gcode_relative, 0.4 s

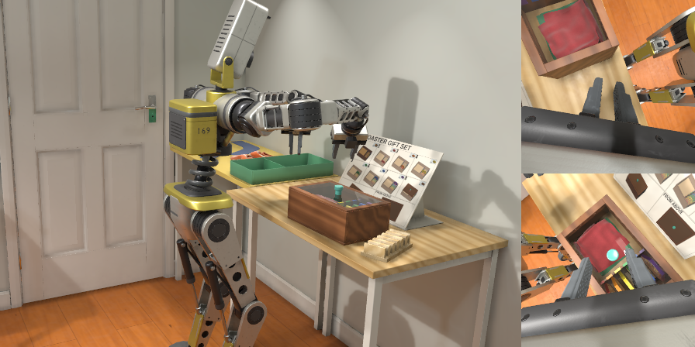R 345 -302 265, 25 52 -81, 90 -44 0, 50. L 333 -41 224, -29 -42 -86, -83 55 1, 18. Base. Camera -922 -1793 686, 52 82 -25, 85 -53 4

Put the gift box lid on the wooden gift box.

M2
